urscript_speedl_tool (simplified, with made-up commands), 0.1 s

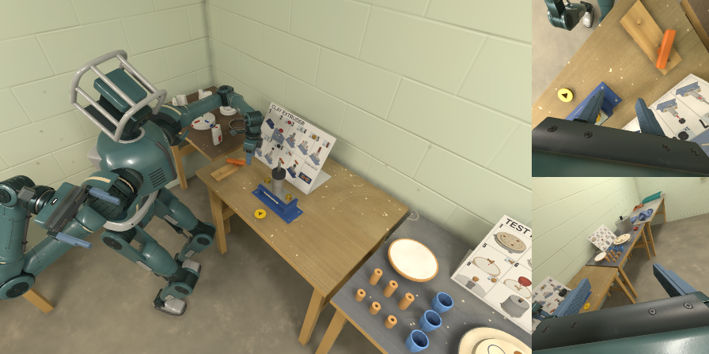R -387 571 424, 94 29 -20, -26 20 -94, 110. L -50 849 1002, -8 100 1, 26 1 97, 55. Base. Camera 1022, 2 70 72, 100 -2 0

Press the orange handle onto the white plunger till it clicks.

right: speedl(in_tool([0.000, 0.000, 0.000, 0.00, 0.00, 0.00]), a=5)
right: rq_move(0)
left: speedl(in_tool([0.158, 0.154, 0.132, 0.01, 0.16, -0.11]), a=5)
left: rq_move(127)
set_base([0.000, 0.000, 0.00])
